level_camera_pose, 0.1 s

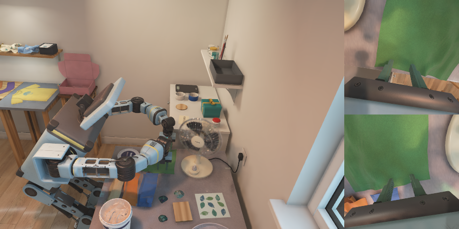R 3 1100 1160, 0 100 6, 100 0 -3, 44. L 27 1101 1355, -1 100 -6, -100 0 4, 44. Base. Camera 1129, 3 52 86, 100 -6 0
R501775540500600506600500497044 L507775589499600494400500504044 B500500500

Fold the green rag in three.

R500777540501600506600500497044 L505777589
